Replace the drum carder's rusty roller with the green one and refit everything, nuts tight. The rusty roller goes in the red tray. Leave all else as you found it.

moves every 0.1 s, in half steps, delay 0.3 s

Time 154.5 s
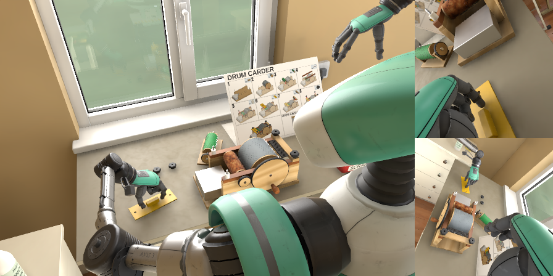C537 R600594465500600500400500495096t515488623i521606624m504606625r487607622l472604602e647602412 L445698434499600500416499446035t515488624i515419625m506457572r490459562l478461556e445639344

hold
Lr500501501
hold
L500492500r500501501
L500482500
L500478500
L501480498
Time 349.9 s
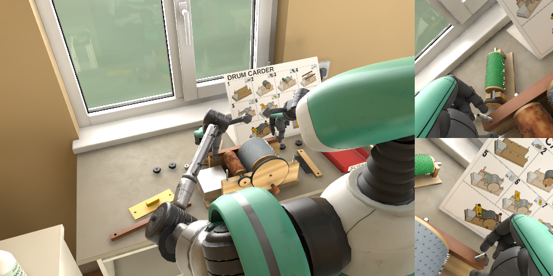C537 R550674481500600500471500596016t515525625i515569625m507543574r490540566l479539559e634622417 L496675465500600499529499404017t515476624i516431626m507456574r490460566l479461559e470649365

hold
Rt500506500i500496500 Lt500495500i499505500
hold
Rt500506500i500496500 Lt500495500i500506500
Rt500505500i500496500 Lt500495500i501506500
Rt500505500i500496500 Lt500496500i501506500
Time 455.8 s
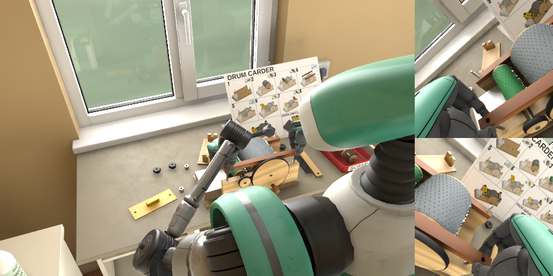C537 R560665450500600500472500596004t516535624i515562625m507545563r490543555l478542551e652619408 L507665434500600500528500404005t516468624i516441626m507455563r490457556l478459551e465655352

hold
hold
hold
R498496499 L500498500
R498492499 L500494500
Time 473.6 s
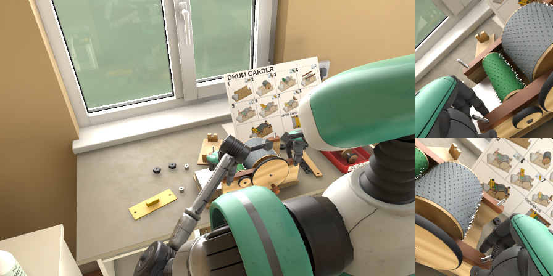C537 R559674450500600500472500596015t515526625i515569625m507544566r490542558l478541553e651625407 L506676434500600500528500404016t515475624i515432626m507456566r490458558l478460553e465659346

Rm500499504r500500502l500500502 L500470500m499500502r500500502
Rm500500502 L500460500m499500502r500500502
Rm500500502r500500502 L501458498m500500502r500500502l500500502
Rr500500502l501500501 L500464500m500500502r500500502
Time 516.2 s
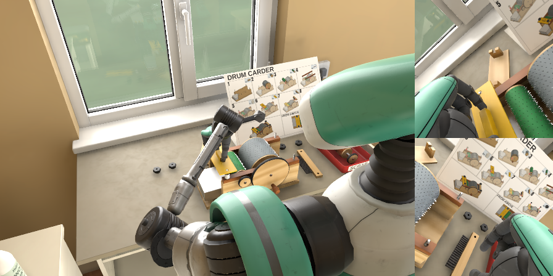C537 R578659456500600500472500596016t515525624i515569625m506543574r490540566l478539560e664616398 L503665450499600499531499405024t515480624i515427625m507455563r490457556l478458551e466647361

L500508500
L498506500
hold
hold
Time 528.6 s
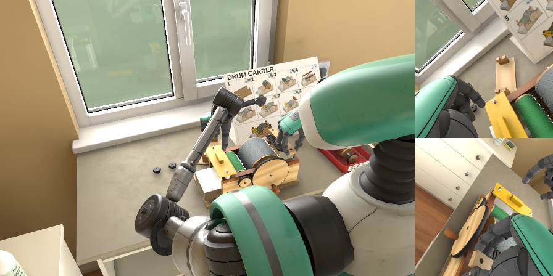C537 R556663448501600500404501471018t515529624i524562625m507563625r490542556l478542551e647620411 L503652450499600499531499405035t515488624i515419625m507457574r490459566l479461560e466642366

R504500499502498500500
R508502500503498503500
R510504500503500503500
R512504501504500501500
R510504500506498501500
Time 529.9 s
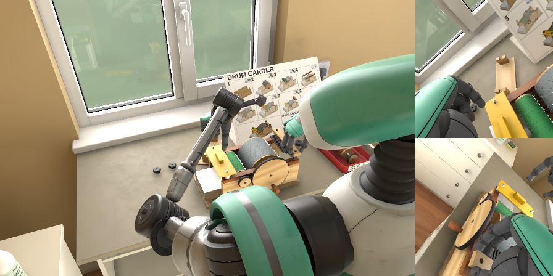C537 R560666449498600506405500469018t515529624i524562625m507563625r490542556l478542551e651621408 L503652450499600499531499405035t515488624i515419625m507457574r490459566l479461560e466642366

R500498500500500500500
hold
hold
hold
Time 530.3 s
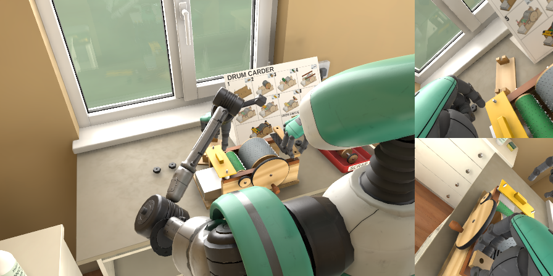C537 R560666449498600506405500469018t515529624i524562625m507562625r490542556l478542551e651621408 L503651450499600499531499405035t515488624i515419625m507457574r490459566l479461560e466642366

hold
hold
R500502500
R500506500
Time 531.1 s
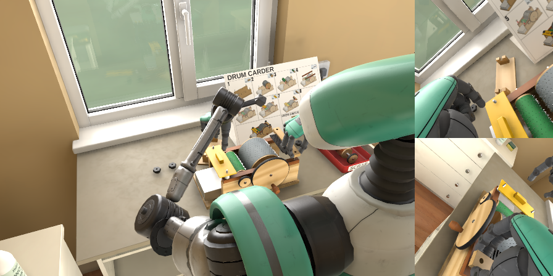C537 R559666449498600506405500469018t516529624i524562625m507562625r490542556l478542551e651621408 L503651450499600499530499405035t515488624i515419625m507457574r490459566l479461560e466642366

hold
hold
hold
hold
R500498500
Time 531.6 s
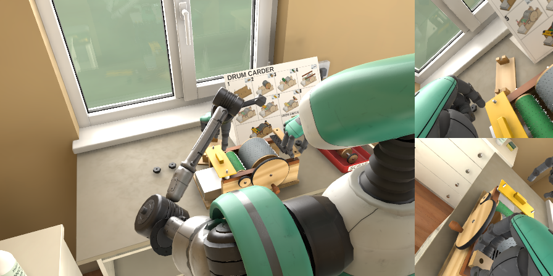C537 R560666449498600506405500469018t515529624i524562625m507562625r490542556l478542551e651621408 L503652450499600499531499405035t515488624i515419625m507457574r490459566l479461560e466642366

R500494500t503526490i498489496r500501500
R500490500
R500488500
R500490500
R500490500
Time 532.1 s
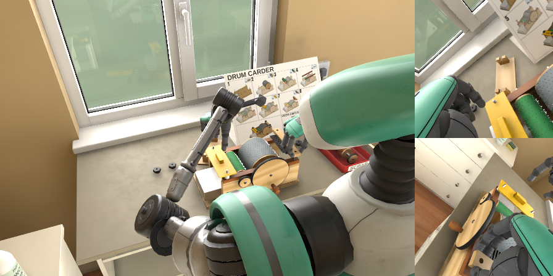C537 R560665449498600506405500469018t516530624i524563625m507563626r490543556l478542551e651621408 L503652450499600499531499405035t515488624i515419625m507457574r490459566l479461560e466642366

hold
hold
hold
R489498495t502525491i499487496m499487494
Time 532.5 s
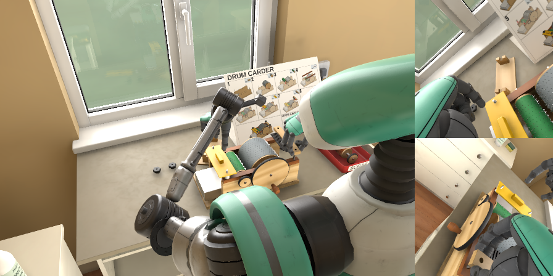C537 R560663449498600506405500469018t516530624i524563625m507563626r490543556l478542551e651620408 L503652450499600499531499405035t515488624i515419625m507457574r490459566l479461560e466642366

R481498493498500500500
R487500495
R496500499
hold
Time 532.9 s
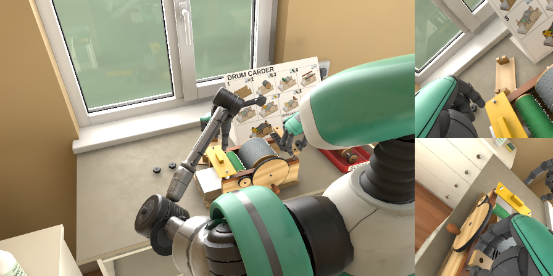C537 R558663448498600505405500469018t516530624i525563625m506563626r490543556l478542551e650621409 L503652450499600499531499405035t515488624i515419625m507457574r490459566l479461560e466642366

hold
R502500500500498500500
R505502503
R507504506500496502500
R509504506
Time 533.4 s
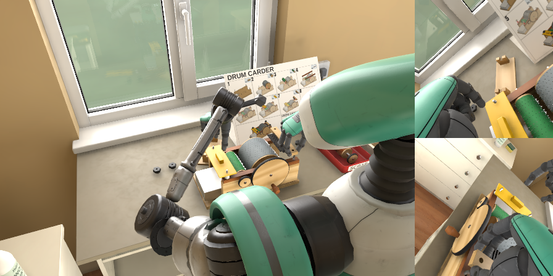C537 R557663448498600505405500469018t516530624i525563625m506563626r490543556l478542551e649621409 L503652450499600499531499405035t515488624i515419625m507457574r490459566l479461560e466642366

R509504506500496500500
R507504504
R503506503
R502508500
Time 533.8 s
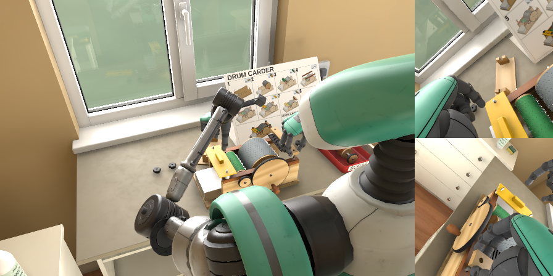C537 R559664449497600505406499466018t516530624i525563625m506563626r490543556l478542551e649621409 L503652450499600499531499405035t515488624i515419625m507457574r490459566l479461560e466642366

R500510500
R500510500
R500510500
R500510498
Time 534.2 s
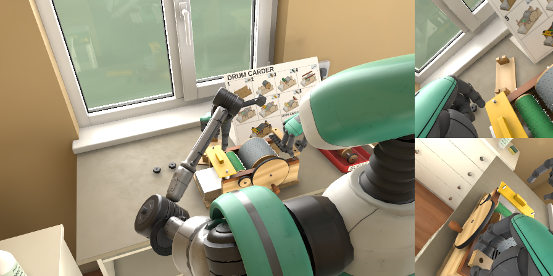C537 R559666450498600505406499466018t516530624i525563625m506563626r490543556l478542551e649622409 L502652450499600499531499405035t515488624i515419625m507457574r490459566l479461560e466642366

R500510498
R502510500
R502510500
R500510500
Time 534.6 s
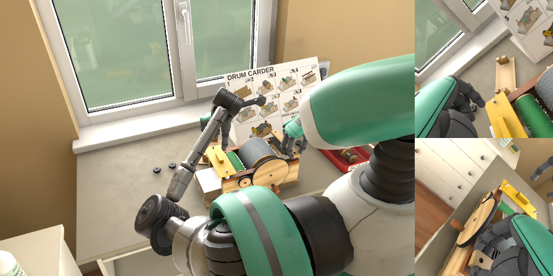C537 R559668450498600504406499466018t516530624i525563625m506563626r490543556l478542551e649623409 L503652450499600499531499405035t515488624i515419625m507457574r490459566l479461560e466642366

R500510500
R500510500
R500508500
hold
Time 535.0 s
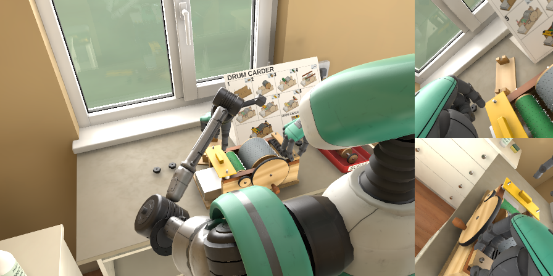C537 R560671450498600505406499466018t516530624i525563625m506563626r490543556l478542551e649623408 L503652450499600499531499405035t515488624i515419625m507457574r490459566l479461560e466642366

R500504498
hold
R500500500
hold
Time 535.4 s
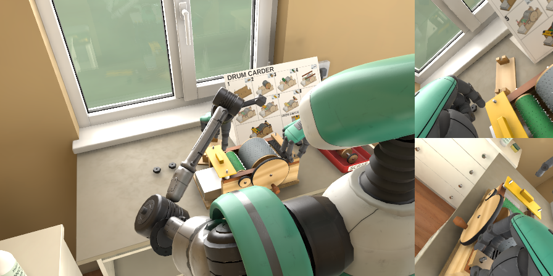C537 R559672450497600505406499466018t516530624i525563625m506563625r490543556l478542551e649624408 L503652450499600499531499405035t515488624i515419625m507457574r490459566l479461560e466642366

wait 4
R500498500t501523493i498489497m499488495
Rt500510497i499495499m500495498
Rt500499500i500501500m501500500
R500498500m500501500
Rt500499500i500502500m500502500
Rt500499500i500502500m499502500
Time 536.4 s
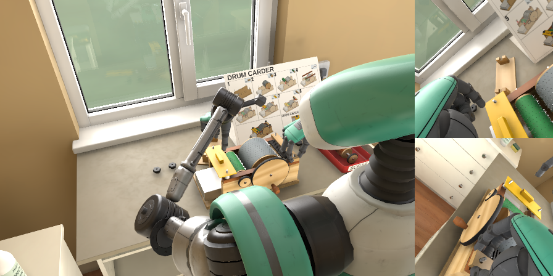C537 R559671450498600504406499466020t516528624i525564626m507563626r490543556l478542551e649624408 L502652450499600499531499405035t515488624i515419625m507457574r490459566l479461560e466642366

Rt500497500i500504500m500504500
Rt500494500i500506500m500506500r500498503l501498502
Rt500496500i499505500r500497504l500499503
R500496498r500498507l501498506
R500484498t499500500l500499503
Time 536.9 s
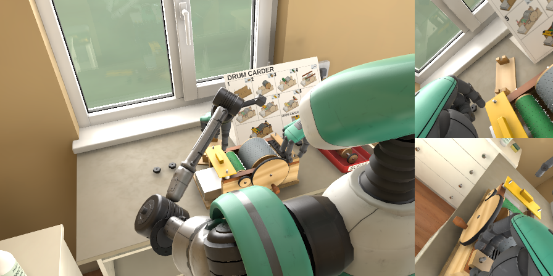C537 R559671450498600505406499466027t516525624i525568626m506567626r490543556l478542551e649624408 L503652450499600499531499405035t515488624i515419625m507457574r490459566l479461560e466642366

R500470500r500499503l501498503
R500462500r500500502l501499503
R498460500r500500502
R498464500r500500502
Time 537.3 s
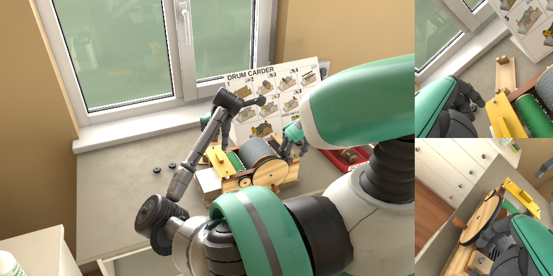C537 R560669450497600505406499466034t515522624i524571626m507571626r490540563l478540556e649623409 L503652450499600499531499405035t515488624i515419625m507457574r490459566l479461560e466642366

R500474500l500500501
R500486500
hold
hold
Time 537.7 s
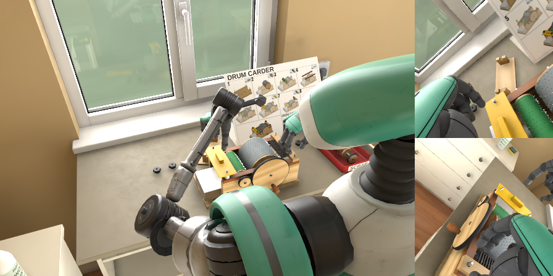C537 R559661450498600505406499466034t515522624i524572626m507571626r490540566l479539559e649621409 L502652450499600499531499405035t515488624i515419625m507457574r490459566l479461560e466642366

Rm500500499
Rt500499500i500502500m500499499
Rt500491502i498511502m499491495
Rt500478501i495523501m498478477
Rt500471499i495528498m499474459
Rt501475497i494522496m502485459
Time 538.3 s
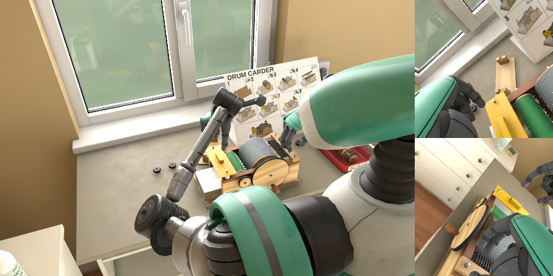C537 R559660450498600505406499466035t515522625i524573626m506570625r490540566l479539559e649621409 L503652450499600499531499405035t515488624i515419625m507457574r490459566l479461560e466642366

Rt500486497m502495475
Ri497504499m500499490
Rm500500497
Rt500502500
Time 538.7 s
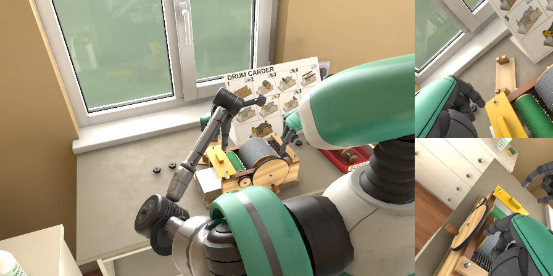C537 R559660450498600505406499466068t515491624i517604624m506544580r490540566l479539559e649621409 L503652450499600499531499405035t515488624i515419625m507457574r490459566l479461560e466642366

R504498509500504502500t500510501i500495501
R510498525500510502500t500515501i500490501
R516500543500518500500t500515501i500488501
R521500558500526498500t500513500i500491499
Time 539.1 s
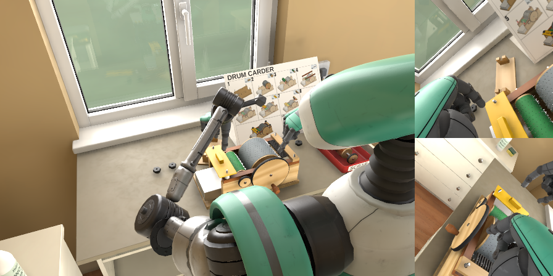C537 R560660451497600505406499467066t515492624i515602625m506544575r490540566l479539559e649621409 L502652450499600499531499405035t515488624i515419625m507457574r490459566l479461560e466642366

R527498570500530500500t500514500i500491499
R529498577500534500500t500514500i500489500
R530500579500534500500t500511500i500487500e487490511
R530500581500536500500t500502500i500488500
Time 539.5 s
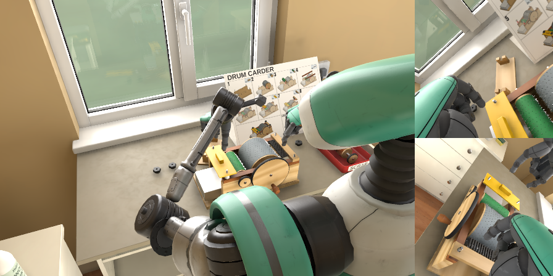C537 R563660461498600504402499481043t515508624i515590625m506544575r490540566l479539559e648620410 L503652450499600499531499405035t515488624i515419625m507457574r490459566l479461560e466642366

R530502579500536498500t500501500i500495500
R530508579500534498500t500501500i500496500
R529516577500534500500t500503499i500496499m500500499
R528528572500536500500t501512498i501487498m500500497r500501498l500501498
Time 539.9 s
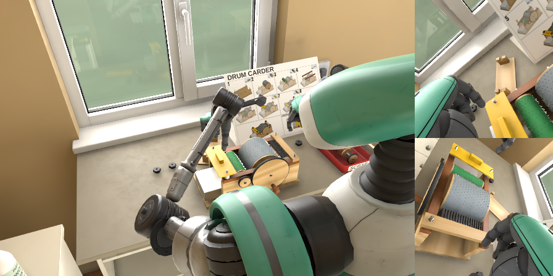C537 R569660478499600503400499507025t515519624i515575625m506544575r490540566l479539559e645619412 L503651450499600499531499405035t515488624i515419625m507457574r490459566l479461560e466642366

R526540564500534498500t500503500i500497500m500500499r500501500l500501500
R522552555500532498500t501510498i501490498m500500499r500500499l500501499
R516562543500534500500t500494501i499506501m500500502r500500501l500500501
R513570534502534500500
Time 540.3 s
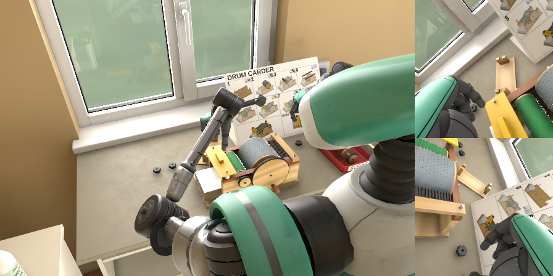C537 R575665495500600502406499533014t515526623i516566624m506544573r490540565l479539558e638620415 L503652450499600499531499405035t515488624i515419625m507457574r490459566l479461560e466642366

R511572523502530499500r500500501
R505568512500528498500e495516497
R503552507500522500500
R501536502502516500500
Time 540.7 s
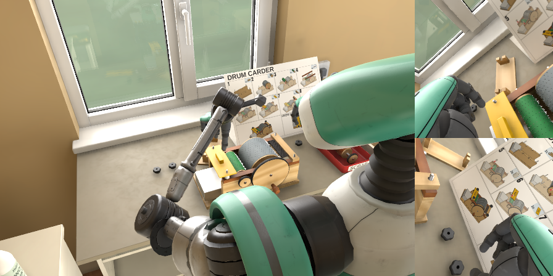C537 R578679504500600501417500555019t515523624i515571625m506544574r490541565l479539559e633625416 L502652450499600499531499405035t515488624i515419625m507457574r490459566l479461560e466642366

R500522498
R500508498
hold
hold
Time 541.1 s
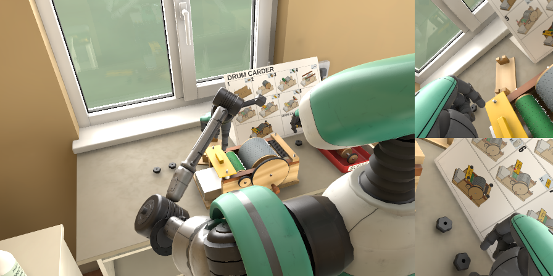C537 R579689505500600500426500567021t515521624i515572625m506544574r490540566l479539559e633627415 L502652450499600499531499405035t515488624i515419625m507457574r490459566l479461560e466642366

R494506492500502500500
R487516485
R489524485
R494526492
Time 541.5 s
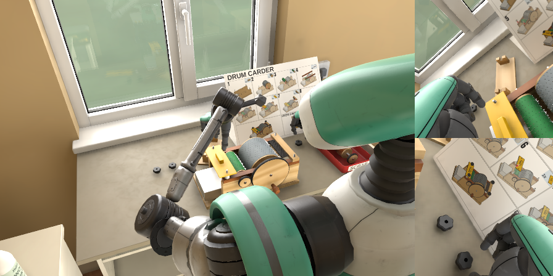C537 R578690505500600501426500568021t515521624i515572625m506544574r490540566l479539559e634627415 L503652450499600499531499405035t515488624i515419625m507457574r490459566l479461560e466642366

R497524497
R500520498
R500512500
hold
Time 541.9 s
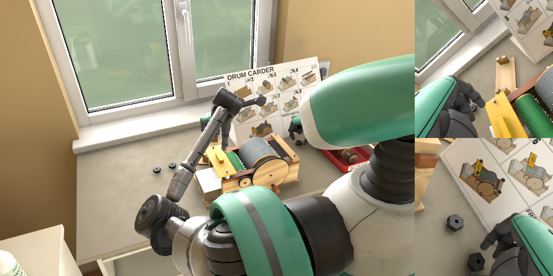C537 R577696503500600500426500568021t515521624i515572625m506544574r490540566l479539559e633629414 L503652450499600499531499405035t515488624i515419625m507457574r490459566l479461560e466642366

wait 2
R502498500t500506500i500495500
hold
Ri500495500
Rt500504500i500495500
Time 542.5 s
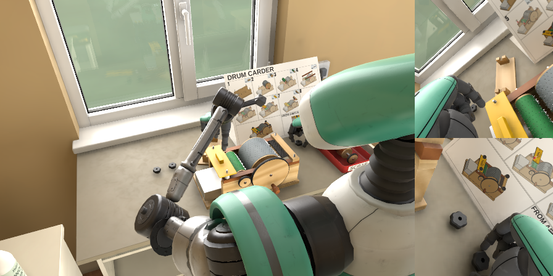C537 R577697503500600500426500568021t515521624i515572625m506544574r490540566l479539559e633630414 L503652450499600499531499405035t515488624i515419625m507457574r490459566l479461560e466642366

Rt500504500i500495500
Rt500502499i500497499
Rt500506498i501493498m500500498r500500499l500500499
Rt500511497i501490497m500500497r500500497l501500497
R500498500i501490497m500500497
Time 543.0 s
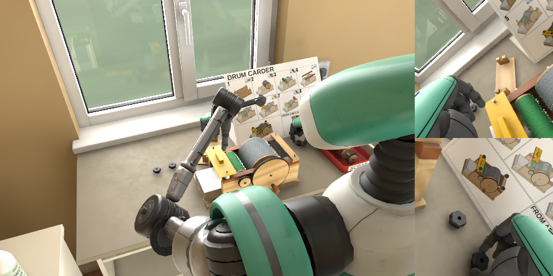C537 R577697503500600500426500568013t515527625i515566626m506544574r490540566l479539559e633630414 L502652450499600499531499405035t515488624i515419625m507457574r490459566l479461560e466642366

R500484500t501512497i501489497m500500497r500500497l501501497
R498468500500498500500m500500497r500500497l500500498
R493456494500490500500m500500497l500500498
R486452489500480500500m500500497r500500497l500500498
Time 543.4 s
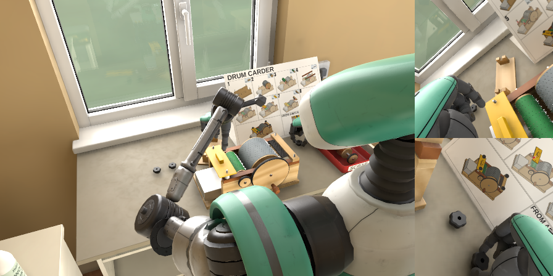C537 R577697503500600500426500568012t515527624i515565625m506544571r490540563l479539557e633630414 L503652450499600499531499405035t515488624i515419625m507457574r490459566l479461560e466642366

R474448481500472500500
R462444477498468500500m500500497r500501497l500501498
R457444473498466500500
R455444473500466500500m500500497l500501498e492476508
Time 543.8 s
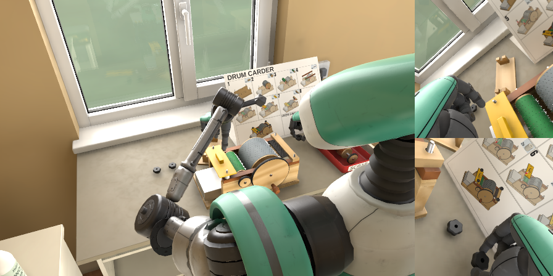C537 R575687501500600501420499560012t515528624i515565625m506544568r490540560l479540554e635627415 L503652450499600499531499405035t515488624i515419625m507457574r490459566l479461560e466642366

R456446471500466500500r499501499
R457446471498466501500
R457446471498466501500m500501499r499501499l500501499
R456446471500466500500
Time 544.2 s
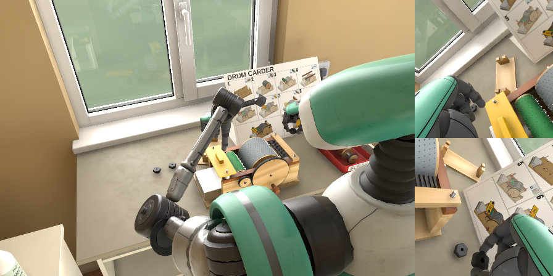C537 R566675495500600502407500537012t515528624i515565625m507544564r491541557l478541552e633622417 L502652450499600499531499405035t515488624i515419625m507457574r490459566l479461560e466642366

R456448471500466500500
R457452471498468500500
R463464475498474500500
R468482478500480500500
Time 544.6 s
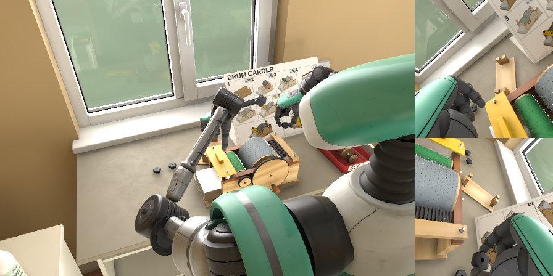C537 R557664489500600502401500512012t515528624i515565625m507545563r490542556l478542551e627619419 L503652450499600499531499405035t515488624i515419625m507457574r490459566l479461560e466642366

R482502488500488502500
R495514495
R500512498498498500500
hold
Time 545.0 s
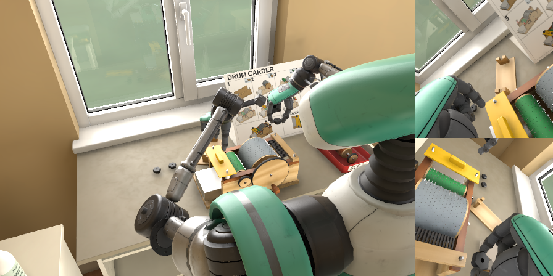C537 R549657484500600502400500494012t515528624i515565625m507545563r490542556l478542551e623617421 L502652450499600499531499405035t515488624i515419625m507457574r490459566l479461560e466642366

hold
hold
R500502498
R499506496
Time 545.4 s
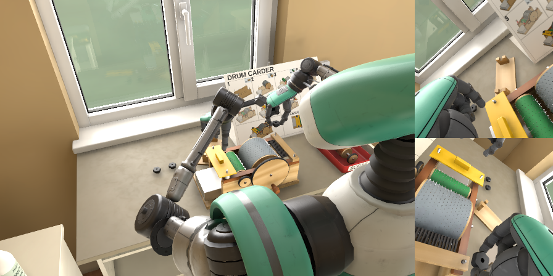C537 R549660483500600501400500492012t515528624i515565625m507545563r490542556l478542551e622618421 L502652450499600499531499405035t515488624i515419625m507457574r490459566l479461560e466642366

R499508494
R499508494
R499510494
R500510492502500499500
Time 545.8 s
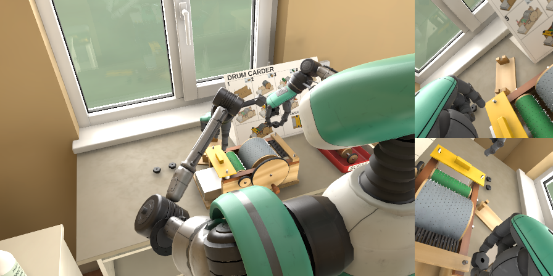C537 R549661483500600501400500492012t515528624i515565625m507545563r490542556l478542551e623619420 L503652450499600499531499405035t515488624i515419625m507457574r490459566l479461560e466642366

R499508494
R501508496
R501508496
hold
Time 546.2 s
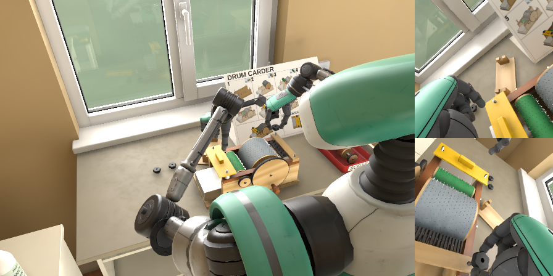C537 R549663481500600502400501492012t515528624i515565625m507545563r490542556l478542551e624620420 L502652450499600499531499405035t515488624i515419625m507457574r490459566l479461560e466642366

hold
R500500500
hold
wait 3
R500500500
